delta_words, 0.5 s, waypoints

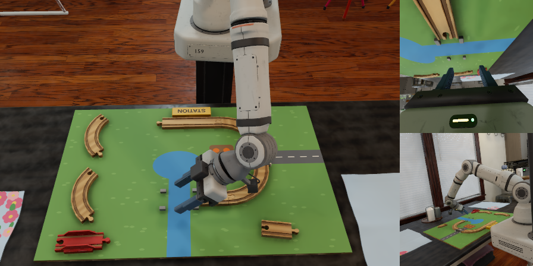R -43 752 496, -71 71 -2, 4 0 -100, 60. Camera 828, 0 74 68, 100 0 0

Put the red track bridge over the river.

R left 181 down 4 near 69 ccw 1
